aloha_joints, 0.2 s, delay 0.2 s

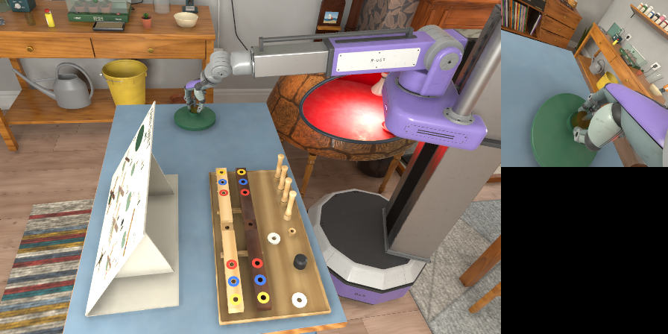R joints -18 84 212 -28 -58 54, 829 181 55, -1 2 -100, 90 -43 -1, 25, tips 15 27 122, 24 67 122, 6 66 123, -8 28 67, -17 30 58. Torso joints 640. Camera 427 1177 730, 13 -73 -67, -97 -24 8
[-0.313, 1.465, 0.212, -0.497, -1.012, 0.937, 0.27, 0.015, 0.027, 0.122, 0.024, 0.067, 0.122, 0.006, 0.066, 0.123, -0.008, 0.028, 0.067, -0.017, 0.030, 0.058, 0.640]

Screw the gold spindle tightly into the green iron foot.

[-0.378, 1.477, 0.293, -0.651, -1.538, 1.709, 0.11, 0.017, 0.044, 0.117, 0.022, 0.061, 0.122, 0.006, 0.057, 0.120, -0.008, 0.028, 0.064, -0.017, 0.031, 0.058, 0.640]
